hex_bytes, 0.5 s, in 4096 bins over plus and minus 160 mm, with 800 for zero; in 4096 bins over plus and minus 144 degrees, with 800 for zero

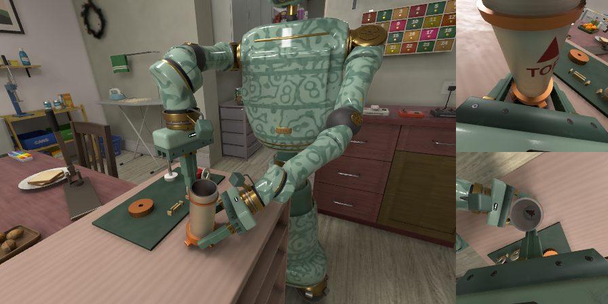R -93 221 394, -1 100 1, -66 0 -75, 0. L -83 352 388, -88 42 -21, -23 1 97, 73. Base. Camera 379, -2 38 93, 100 6 0

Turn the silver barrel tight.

7F87FF7B57FF7FF7FDA2E7FD7FE8047FF7FE7FC720800800800
